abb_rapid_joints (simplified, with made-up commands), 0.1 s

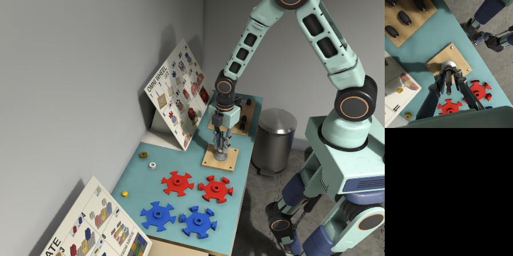R joints 31 34 4 126 -6 21 -67, 372 -179 68, 0 0 -100, -70 71 0, 23. Torso joints 409. Base. Camera 603 796 996, -10 -76 -65, -99 12 0
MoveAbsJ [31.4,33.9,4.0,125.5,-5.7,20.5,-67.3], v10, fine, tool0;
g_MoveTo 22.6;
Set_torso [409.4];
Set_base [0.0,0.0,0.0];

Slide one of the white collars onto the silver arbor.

MoveAbsJ [31.0,35.2,3.6,125.3,-6.0,19.4,-67.0], v80, fine, tool0;
g_MoveTo 0.0;
Set_base [0.0,-0.1,0.0];
